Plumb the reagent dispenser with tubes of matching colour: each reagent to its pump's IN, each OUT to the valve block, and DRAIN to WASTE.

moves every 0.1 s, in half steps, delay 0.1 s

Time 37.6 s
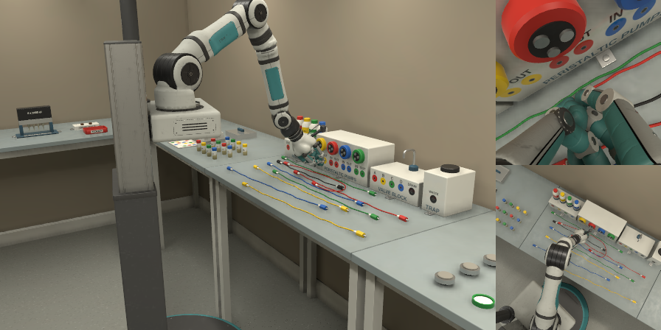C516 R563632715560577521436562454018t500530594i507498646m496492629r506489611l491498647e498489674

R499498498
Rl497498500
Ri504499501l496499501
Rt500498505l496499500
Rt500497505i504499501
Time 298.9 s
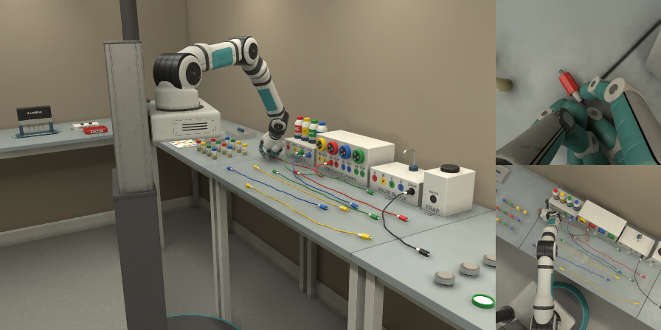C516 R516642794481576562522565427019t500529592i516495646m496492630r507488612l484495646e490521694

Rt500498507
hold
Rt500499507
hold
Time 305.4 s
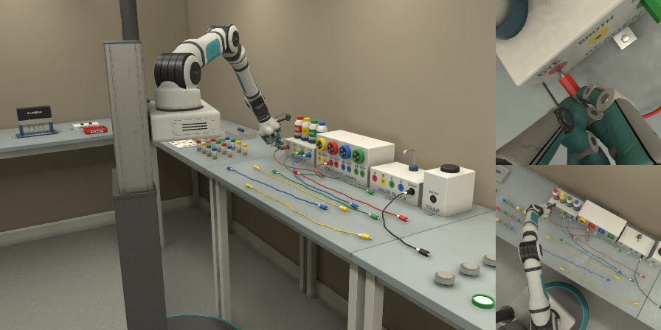C516 R527631786542589520421546460019t500530592i510497648m496491629r507488611l492498647e473510700

R504500500502500499500
R502498499502500496500
R499496498504500491500
R496496498508500486500
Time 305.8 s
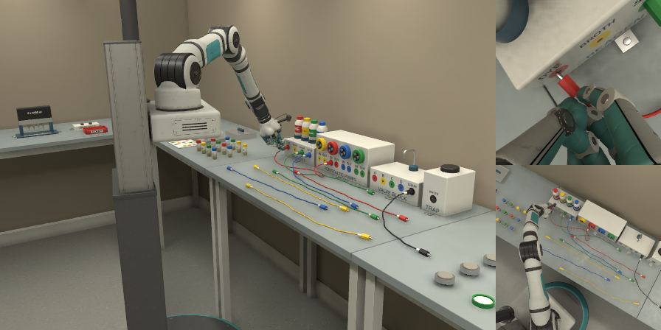C516 R528631786544587521422549461019t500530592i510498648m496491629r507488611l492499647e473510700

R495498496513500478500
R495500496514500473500
R493502497515500475500
R495502499514500477500
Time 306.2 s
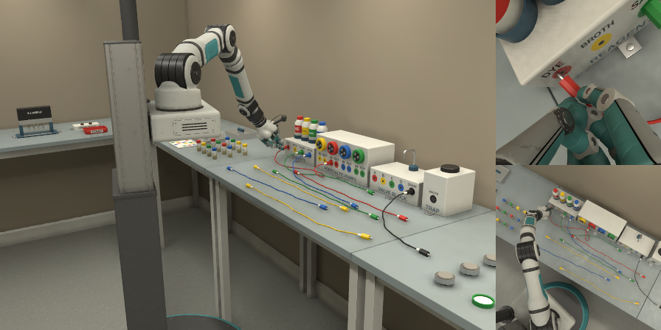C516 R527632786559575530433566467019t500530593i510498648m496491629r507488611l492498647e469509701

R496502498510500482500
R498500497508500486500
hold
hold
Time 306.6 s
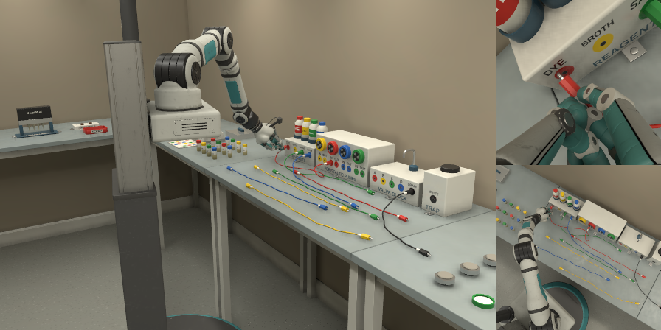C516 R527632786565568533439573470019t500530592i510498648m496491629r507488611l492499647e468511702

hold
hold
R498496497497496502500
R494496494493490504500
R490494492489484509500
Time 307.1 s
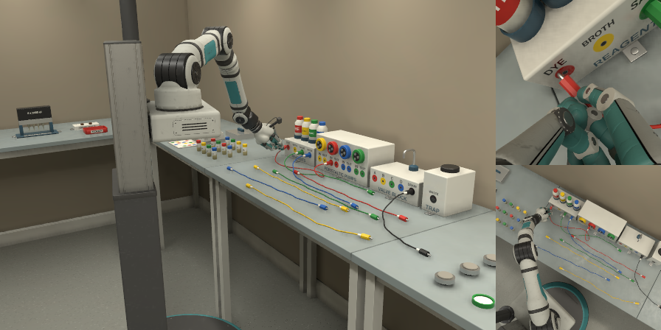C516 R527632786563570533439571466019t500530593i510498648m496491629r507488611l492498647e468510702

R488496488485480514500
R487496489486474515500
R487498489488470514500
R486500492489466513500
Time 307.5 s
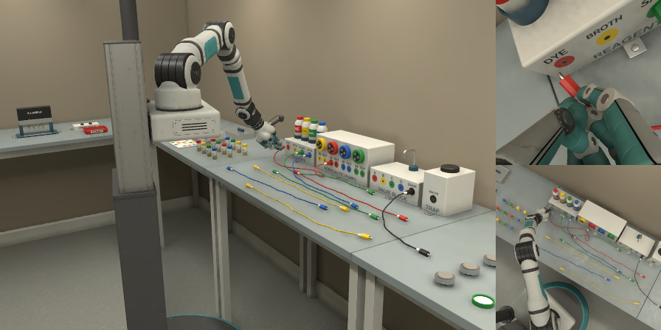C516 R524632784551578535439562451019t500530592i510498648m496491629r507488611l492498647e471505699

R485500495493464511500
R485502498496464509500
R486502499500464507500
R486506499502464508500
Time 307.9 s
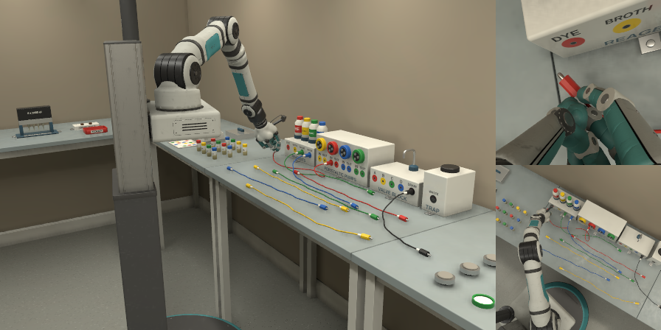C516 R521633785535583543450555433019t500530592i510498648m496491629r507488611l492498647e475502696

R483510499504464507500
R484510500506464506500
R484508500509464504500
R486508499513464502500
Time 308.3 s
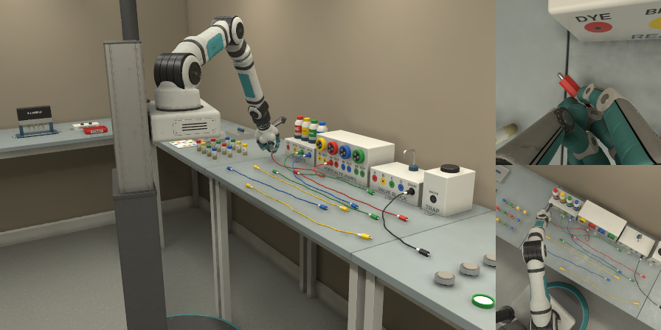C516 R518635786518583552467555424019t500530593i510498648m496491629r507488611l492498647e479503695

R486510499513464499500
R488512500514466496500
R492514498518468494500
R496514498519474493500
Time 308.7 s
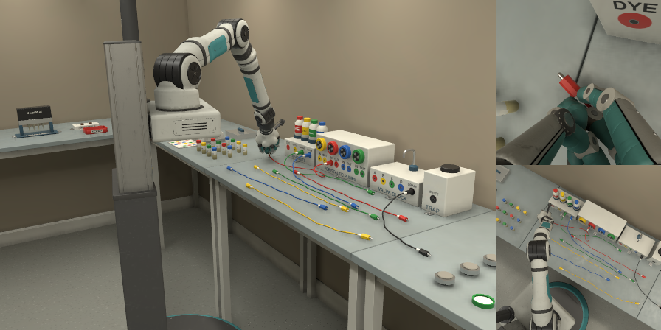C516 R515638787505577563487563424019t500530592i510498648m496491629r507488611l492498647e484507694

R500514496516480493500
R498510497513488495500
R498506497509492495500
Rt500498507i500500499l499499500
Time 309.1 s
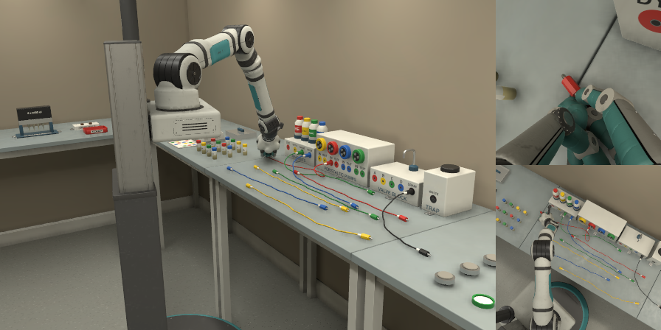C516 R514640787500570571499571430019t500530592i508498647m496491629r507488611l493498647e487511694

Rt500498507
Rt500498507r503498493
hold
Rt500498506r503498493
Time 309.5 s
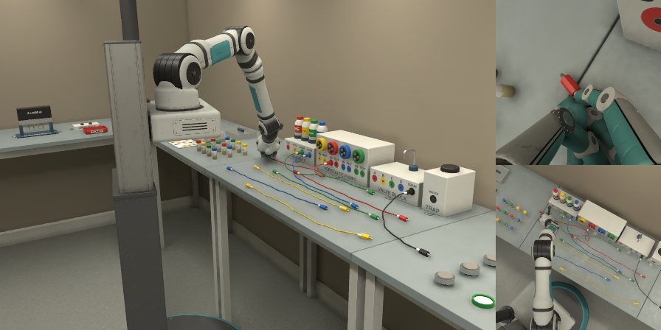C516 R514641787499569572501572431019t500530593i508498646m496491629r507488612l492498647e487511694

Rt500497505
hold
R499498498t500497506i503499501l497498501
Rt500498507
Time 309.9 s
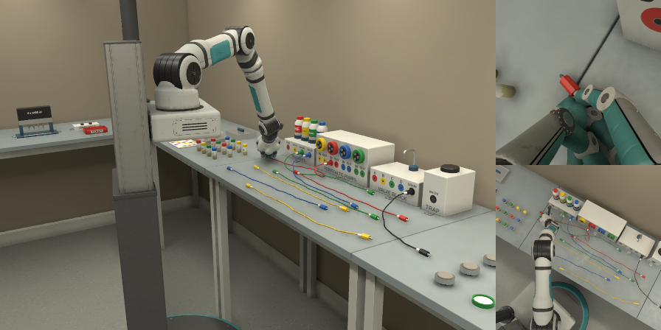C516 R515641787499569572501572431019t500529592i508498646m496491629r507488611l491498647e487511694

Ri503499500l497498500
Rt500498507i503499500l496499500
Rt500498507i503499500
Ri503499500l496499500
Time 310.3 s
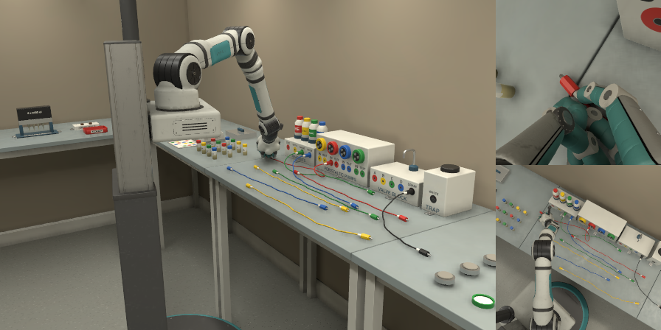C516 R515641787499570572501572431019t500530593i512496647m496491629r507488611l488496647e487511694

Ri503499500l496499500
Rt500498506i503499500l498499500
Rt500497505
hold
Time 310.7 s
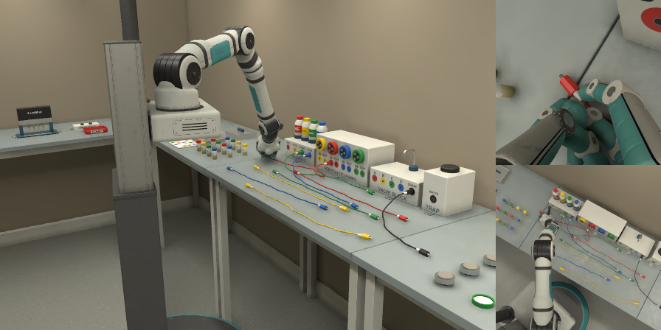C516 R515641787499570572501572430019t500530592i515495647m496491629r507488611l485495647e487511694

Rt500498506
Rt500498507
hold
R499496498500498500500t500498508
R500498500498494501500
R500500500497488499500
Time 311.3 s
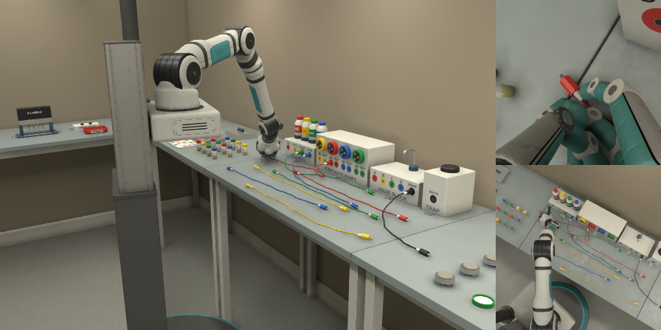C516 R515641787498570572502572430019t500530594i515495647m496491629r507488611l485495647e487512694

R503500501495480499500
R504500502490474499500t500498506
R504500502490474499500t500497505
R503500501492476498500
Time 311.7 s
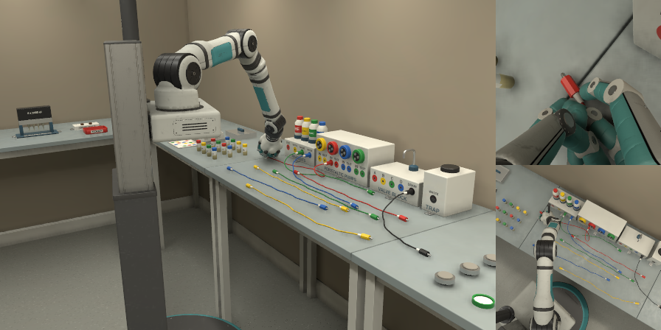C516 R515642788487574566514567428019t500530593i515495647m496492630r507488612l485495647e490515693

R502500499495482499500
R502500499495488499500t500498507
hold
Rt500498508
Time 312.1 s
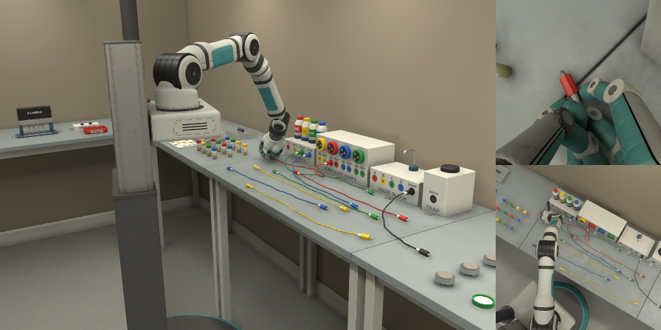C516 R516642788482577562522564427019t500530593i515495647m496492629r507488611l485495647e491517693

Rt500498507
hold
Ri496501500l503501500
Rt500498506
Rt500497505l503501500
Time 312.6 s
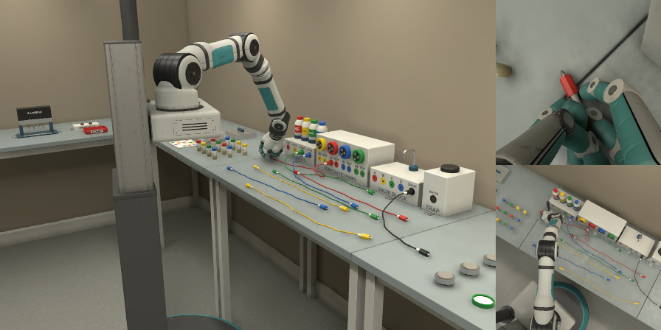C516 R516642788482577562522564427019t500530593i513496647m496492630r507488612l486495647e491517693

Ri496501500l503501500
Ri496501500l503501500
Rt500498507l503501500
Rl504501499
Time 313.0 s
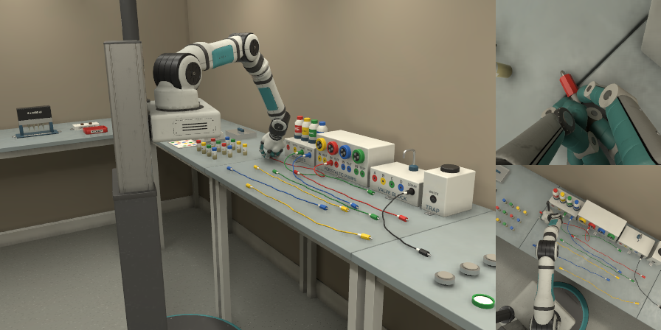C516 R516642788482576562522564427019t500529592i510497647m496492629r507488611l489496648e491517693

Rt500499508l504502499
Ri497501499l504502499
Ri495502498l504502499
Ri494502497l505502498
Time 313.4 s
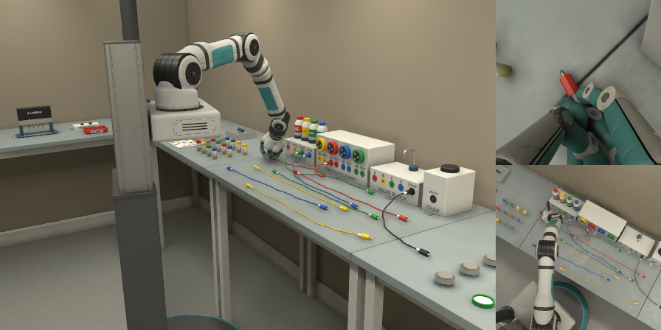C516 R516642788482576562522564427019t500530593i509497647m496492630r507488612l491497648e491517693

Rt500497505i493502496l507502496
Ri493501496
Ri493500496l506501496
hold
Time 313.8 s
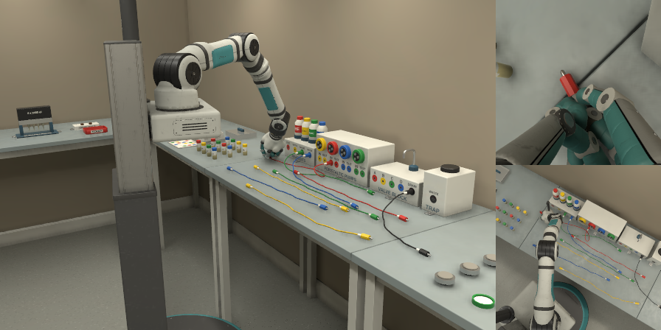C516 R516642788482576562522564427019t500530592i509498647m496492630r507488611l491497648e491517693

R498496497
R498492497
R499490498
R499486498
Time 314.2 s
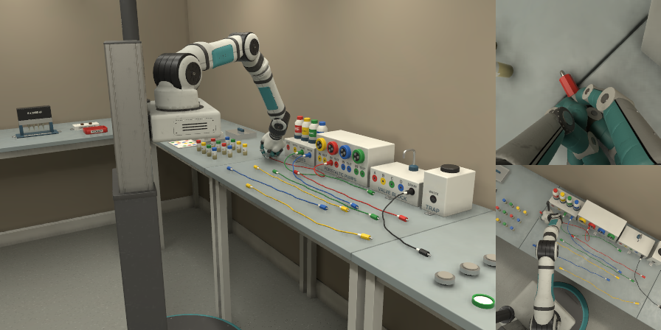C516 R516641788482577562522564427019t500530593i508498647m496491629r507488611l490498648e490516693

R499482498
R499476498
R498474497
R499472498
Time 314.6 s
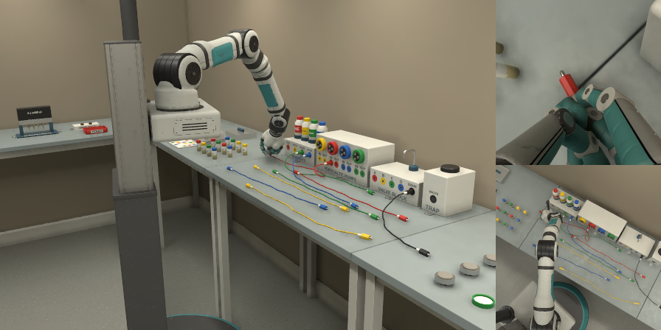C516 R516637788482576562522564427019t500530592i508498647m496492629r507488611l490498648e490513692

R499476498
R499484498
hold
hold
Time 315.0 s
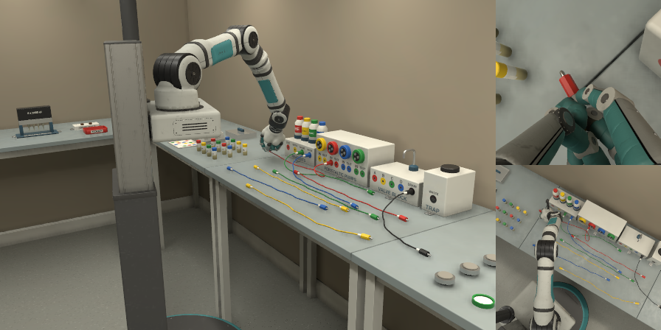C516 R516634788482576562522564427019t500530593i508498647m496491629r507488611l490498648e490510692

hold
R498492497498510501500
R495486496498520501500
R493478492496534500500
R495476487492548502500
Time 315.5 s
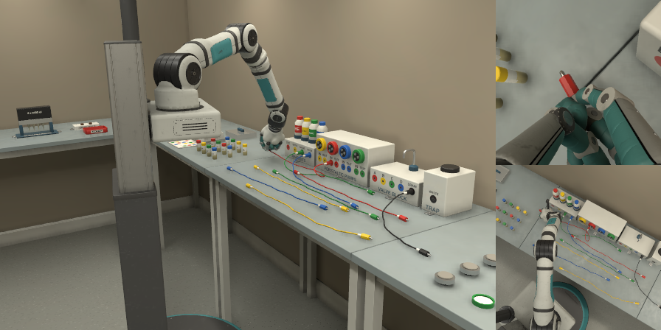C516 R515632788490578562511563423019t500530592i508498647m496492629r507488611l490498648e487506692

R498478480489556502500
R499484475487558501500
R501490474487556501500
R504494475488554500500
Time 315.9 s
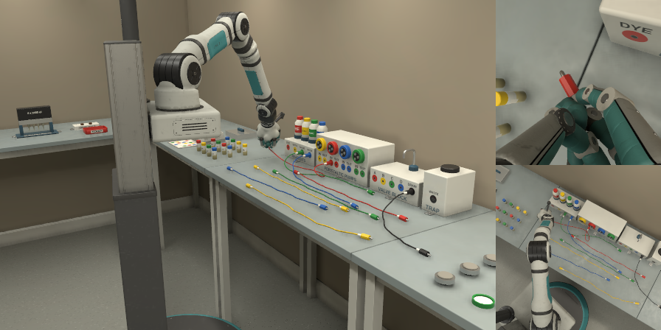C516 R516629784511582556481557420019t500530592i508498647m496491629r507488611l490498648e480497692

R506498483492556498500
R511502491497558495500
R515504502500560493500
R520506509503560493500
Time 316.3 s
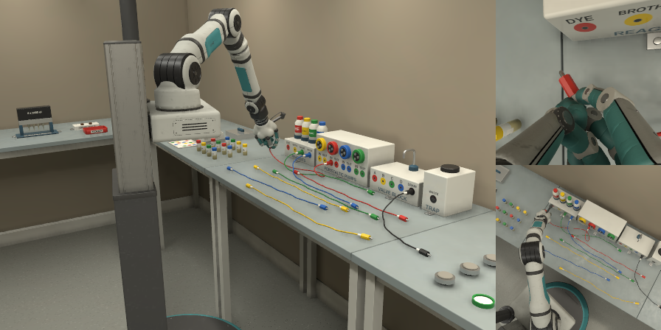C516 R519629781533584543451554432019t500530593i508498647m496491629r507488611l490498648e473498695

R518508510504554495500
R516506511504544495500
R512502509503534498500
R509500507502524499500
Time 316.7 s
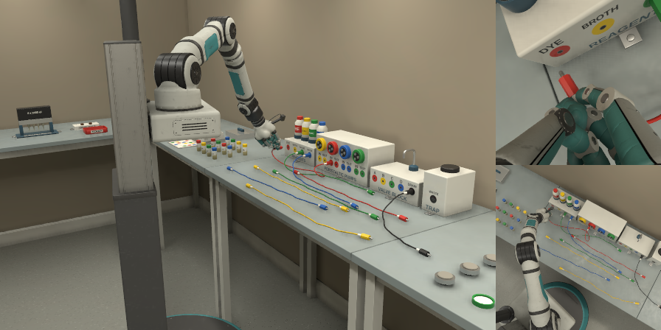C516 R524631784549582530431558456019t500530592i508497647m496492629r507488611l490498648e470505699

R504500502502514499500
hold
hold
R506496499502502503500
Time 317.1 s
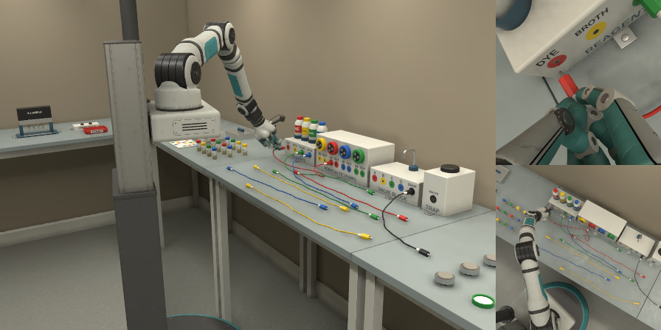C516 R525631784552581526428558462019t500530593i508497647m496491629r507488611l490498648e470507700

R512496500505506509500
R513496502
R508496502
R507496503
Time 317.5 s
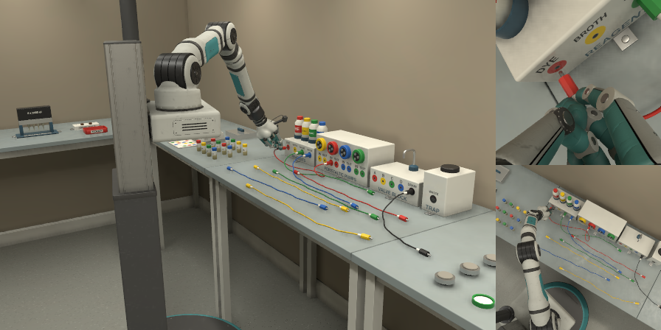C516 R527631785549583527425556466019t500530592i508497647m496492629r507488611l490498648e472507700

R507498500
R509498499506500490500
R508496502513500478500
R508496505515500475500
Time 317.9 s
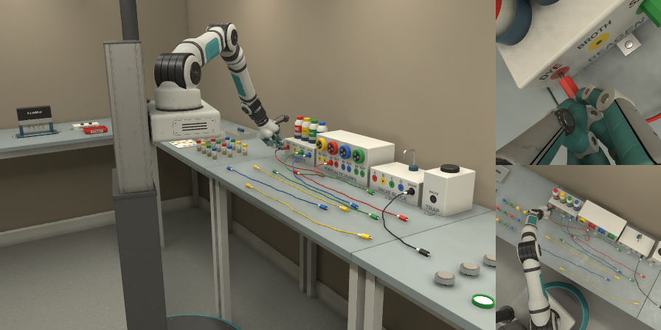C516 R529631786553580529427560467019t500530592i508499647m496491629r507488611l490501647e471508700

R510496506513500476500
R509496504509500483500t500498507i495497498
R507496503505500492500l504495499
Ri495494499l503495500
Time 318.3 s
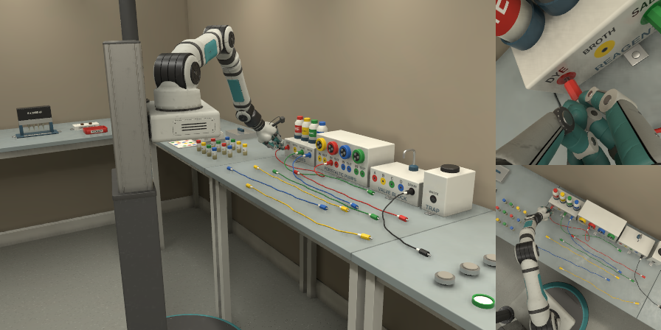C516 R529631786563570534436572472019t500530593i509503646m496491629r507488611l490504646e469510701

hold
Rt500498506i496494499
R509494504505500492500t500497505i498495500
R510494506507500489500
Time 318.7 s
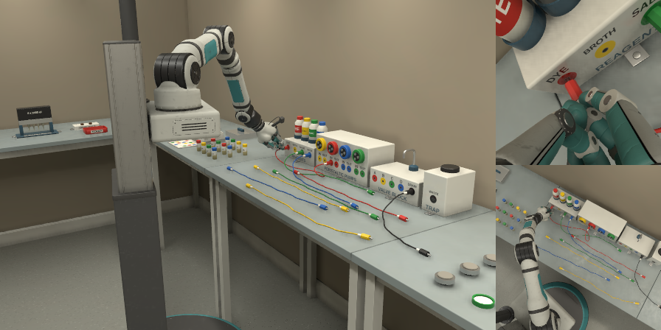C516 R529631786564569534437572472019t500530593i509503646m496492630r507488612l490504646e469510701

R509496504506500490500
hold
hold
R504496500
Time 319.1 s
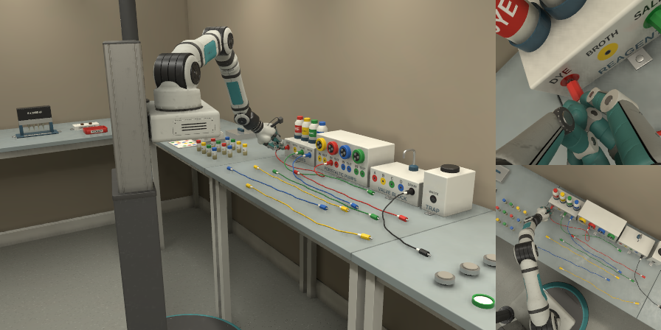C516 R530631787567565536441576474019t500529592i510504646m496491629r507488611l491505646e469511702

R501496497
R495498496
R495498496
R496496498i497498499l503497499
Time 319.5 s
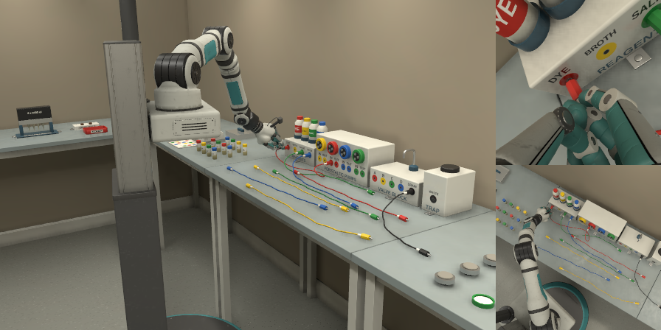C516 R529631786567564536441576474018t500529591i509499647m496491629r507488611l491501647e468511702

Rl503499499
R499496498l503499499
Ri498497500l502497500
R498498497t500498507
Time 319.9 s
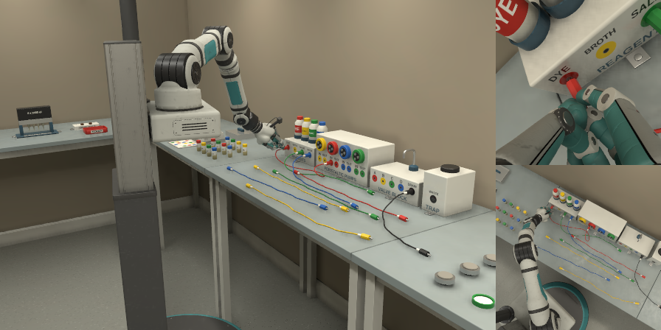C516 R529631786567564536441576474019t500529591i508498646m496491629r507488611l493500646e468511702

Rt500499507i500498500
Rt500499508i504500501l497498501
hold
Rl497498501
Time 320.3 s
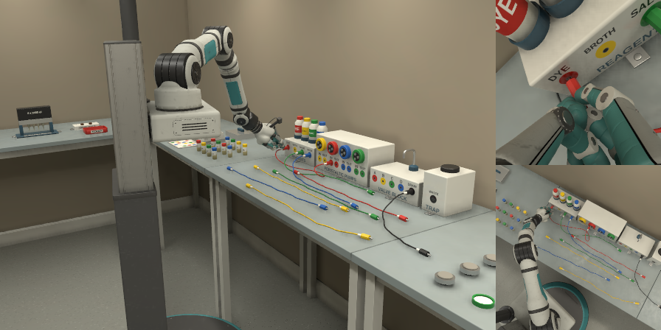C516 R529631786567564536441576474019t500530594i510497647m496491629r507488611l491497647e468511702

Ri504499500l497499500
Rt500497505i503499500l496499500
Ri503499500
Ri503499500l496499500
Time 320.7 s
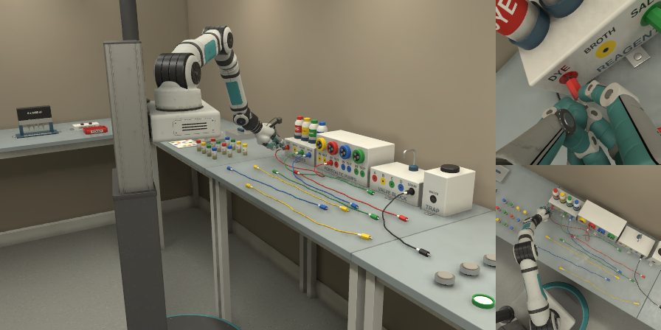C516 R529631786567564536441576474019t500530592i513496647m496492630r507488612l487496648e468511702

Ri503499500l496499500
Rl497499500
Rt500498507i501499499l499500499
hold
Rt500499507
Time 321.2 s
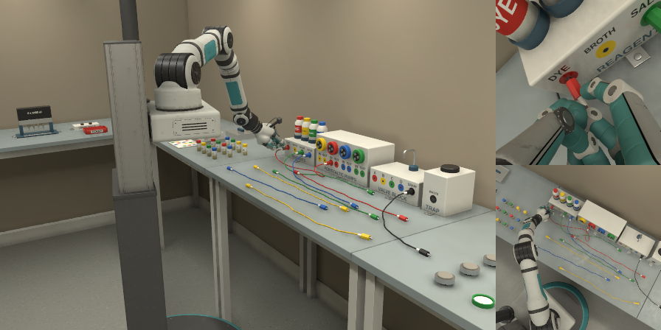C516 R529631786567564536441576474019t500530594i515495646m496491629r507488611l485495646e468511702

hold
hold
R500500496499498505500t500497505
R500502496497496511500
R502504496494496517500
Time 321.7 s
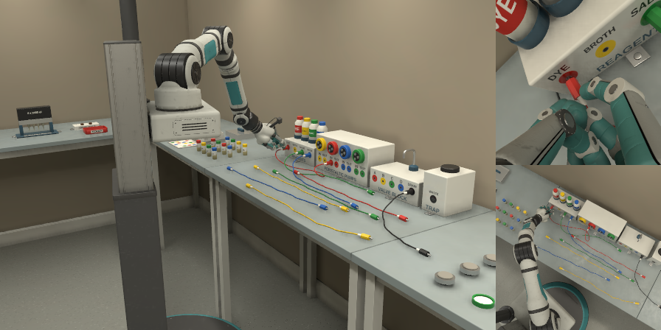C516 R529631786564567537438574473019t500530592i516495646m496492630r507488612l485495646e469510701

R501506497493494520500
R501504497496494516500
R498502497497496511500t500498507
hold
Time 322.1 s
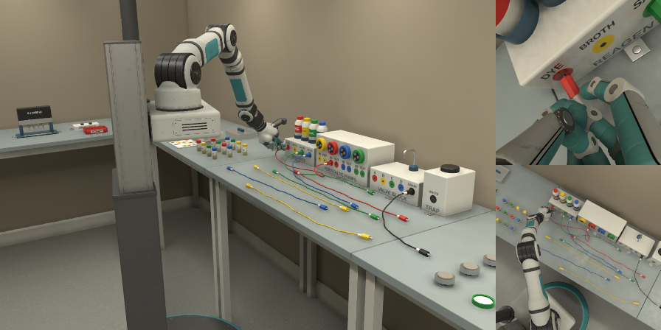C516 R529633786555576536431565468019t500530593i516495646m496492629r507488611l485495646e472508700

R500498496499500503500t500498507
R500498496
hold
Rt500498506i497501500l504501500
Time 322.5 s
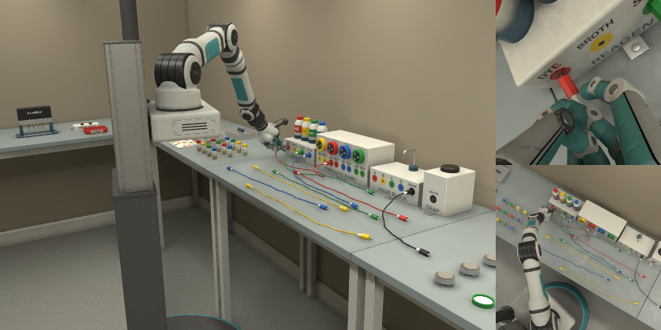C516 R529633786554576536430564467019t500530592i516495646m496492630r507488612l485495646e472508700

Rt500498505
Ri497501500
Rt500498506i497501500l504501500
Ri497501500
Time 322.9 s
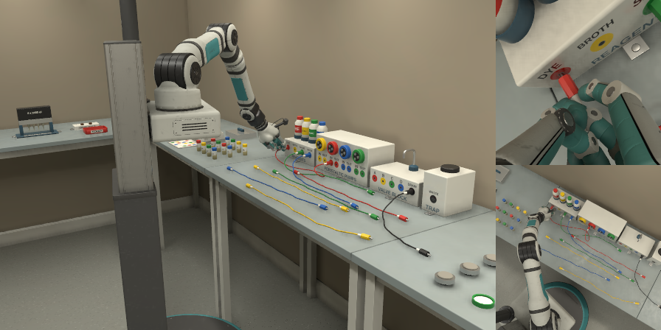C516 R529633786554576536430564467019t500530592i513496646m496492629r507488611l488496647e472508700

Rt500498507i497501500l504501500
Rt500498507i497501500
Ri497501500l504500500
hold
Ri497501500l505499499
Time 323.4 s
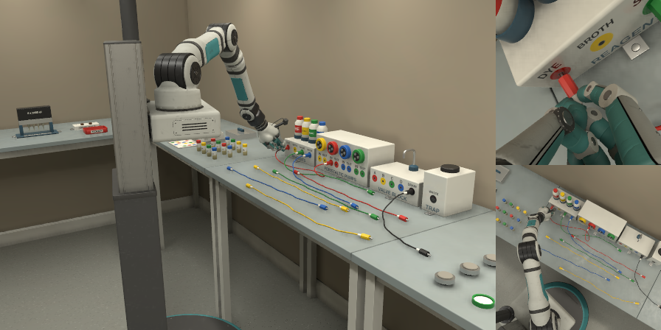C516 R529633786554576536430564467019t500530594i511496648m496492629r507488611l490498648e472508700

Rt500497506l507499497
Rt500497505i496501499
Ri494502497l505498497
R501498497501500497500t500498508i495501497m491491484r506495482l501500498
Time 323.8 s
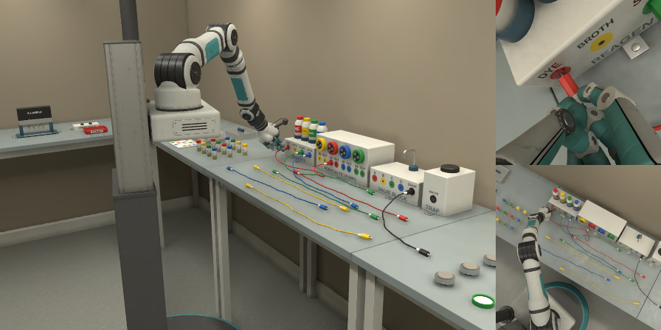C516 R529633786554576536430564467019t500530592i511497649m496492630r507488612l492498648e472508700

R503498501506500487500i493501495l502499497
R505496501512500477500i491501494l503499496
R508494505516500472500i490500493m492492484l506496496
R509492507519500470500i489498494l509494497
